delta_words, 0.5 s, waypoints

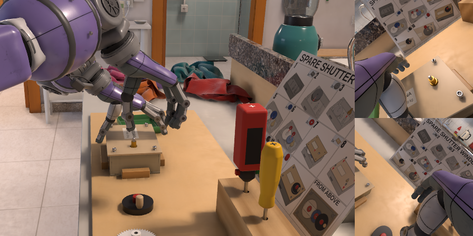R -38 264 725, 0 100 0, 90 0 45, 61, tips 15 9 124, 21 84 125, 4 85 125, -12 85 122. L -92 378 922, 10 99 2, -98 10 -19, 96, tips 15 28 114, 21 -122 114, 4 -122 115, -13 -123 112. Base. Camera 445, 1 33 94, 100 -3 0

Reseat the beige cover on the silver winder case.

R tipaway 0i500500500m500500500r500500500 L down 10 tipaway 0t500499501i500501501m500501501r500502502 B500500500
